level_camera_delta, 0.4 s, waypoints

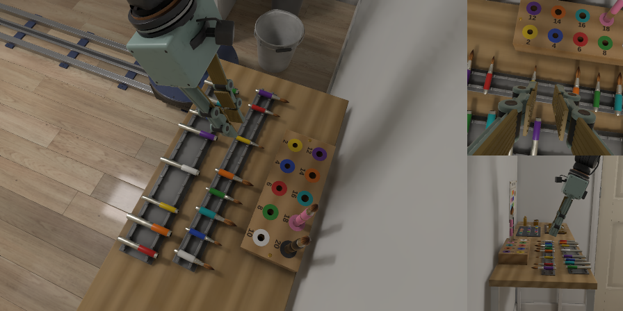R -11 489 286, 34 93 -14, -39 0 -92, 26. Camera 1427, -1 92 39, 100 1 0

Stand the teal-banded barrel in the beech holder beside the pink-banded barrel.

R471534589520499549500
